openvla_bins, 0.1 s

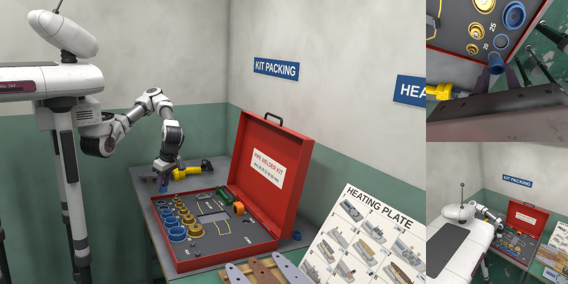R -200 169 1309, -22 87 43, -53 26 -81, 33. Base. Camera 676, 1 -95 -30

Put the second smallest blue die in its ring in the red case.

128 139 126 128 128 128 53 128 128 128
